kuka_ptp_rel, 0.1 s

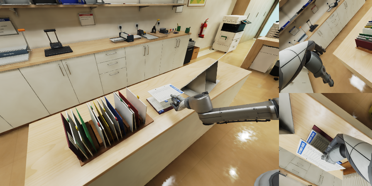R joints 50 84 -86 117 1 -28 -88, 657 -371 93, 97 25 -5, -5 -3 -100, 0, tips 18 45 134, 18 58 135, 7 49 68, -11 47 60. L joints 0 84 45 129 91 -99 35, 430 499 378, 0 0 -100, -100 -1 0, 104, tips 9 10 133, 25 -112 135, 6 -113 135, -11 -113 131. Torso joints 735. Base. Head -14 38. Camera 138 -20 587, 76 -19 -62, -24 -97 0

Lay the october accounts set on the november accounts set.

R: PTP_REL {A1 -0.31, A2 -0.38, A3 0.12, A4 -0.45, A5 -0.34, A6 0.09, A7 0.16}
R: GRIP(0.2)
L: PTP_REL {A1 0.01, A2 0.03, A3 -0.05, A4 -0.02, A5 -0.01, A6 0.03, A7 0.00}
